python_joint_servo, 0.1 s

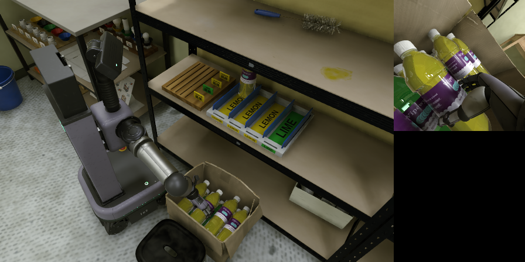R joints 97 87 18 119 12 67 -28, 246 -413 179, 4 -2 -100, 25 -97 3, 76, tips 13 -5 104, 18 83 105, 3 84 105, -10 84 103. Torso joints 250. Base. Camera -167 -947 1521, 39 55 -74, 82 -58 0
arm.servo_j([1.685, 1.523, 0.318, 2.072, 0.208, 1.169, -0.489])
arm.gripper.move(0.076)
arm.move_thumb(0.013, -0.005, 0.104)
arm.move_index(0.018, 0.083, 0.105)
arm.move_middle(0.003, 0.084, 0.105)
arm.move_ring(-0.010, 0.084, 0.103)
torso.move(0.250)
base.move(0.000, 0.000, 0.000)

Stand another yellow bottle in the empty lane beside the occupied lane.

arm.servo_j([1.644, 1.435, 0.303, 1.986, 0.262, 1.022, -0.425])
arm.gripper.move(0.070)
arm.move_thumb(0.013, 0.000, 0.104)
arm.move_index(0.018, 0.078, 0.105)
arm.move_middle(0.003, 0.080, 0.105)
arm.move_ring(-0.010, 0.081, 0.103)
